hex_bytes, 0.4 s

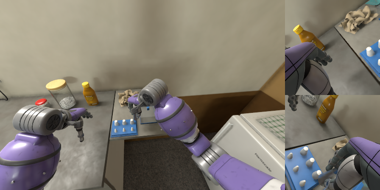R -35 410 342, 1 100 0, -61 1 79, 14, tips 15 30 124, 24 60 126, 6 58 125, -10 42 58. L -257 416 271, 1 100 1, 10 0 -100, 96, tips 15 12 123, 21 -106 124, 4 -106 125, -13 -107 122. Base. Head -6 40. Camera 1431, 0 64 76, 100 0 0

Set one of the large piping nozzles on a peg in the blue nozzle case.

AFBAAE8BF7F780B779FFC800800800800800800800800800800800800800800800800800800000800800800800800800800800800800800800800800800800800
